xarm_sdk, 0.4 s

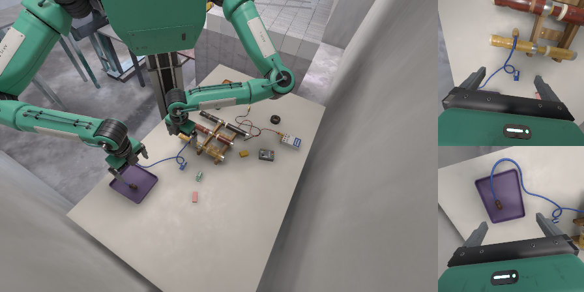R 461 -227 137, 1 1 -100, -61 79 0, 110. L 379 -19 132, 0 0 -100, 76 65 0, 110. Base. Camera 880 -74 822, -50 23 -83, 33 94 6
right.set_servo_cartesian([461.4, -226.7, 137.1, 179.8, 0.5, -142.2])
right.set_gripper_position(847)
left.set_servo_cartesian([379.5, -18.9, 132.0, -179.8, 0.1, 130.5])
left.set_gripper_position(850)
base.move(0.0, 0.0, 0.0)

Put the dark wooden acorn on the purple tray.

right.set_servo_cartesian([460.6, -225.3, 139.8, 179.7, 0.3, -142.2])
right.set_gripper_position(850)
left.set_servo_cartesian([379.6, -19.0, 132.1, -179.8, 0.1, 130.5])
base.move(0.0, 0.2, 0.0)
